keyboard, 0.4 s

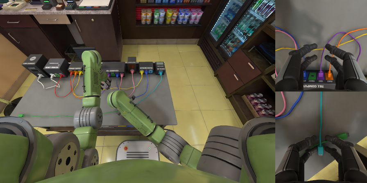R -66 655 239, 10 99 11, 75 0 -66, 20, tips 19 -18 147, 18 18 146, -18 17 146, -18 -18 146. L -242 605 421, 0 100 -2, -100 0 -1, 21, tips 18 18 147, 18 -18 147, -18 -19 146, -18 19 147. Base. Head 0 58. Camera 673, 0 85 53, 100 0 0

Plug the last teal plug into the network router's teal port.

R> w1 k5 j5 x10 thumb 0 5 0 index 0 -5 0 middle 0 -6 -1 ring 0 4 0
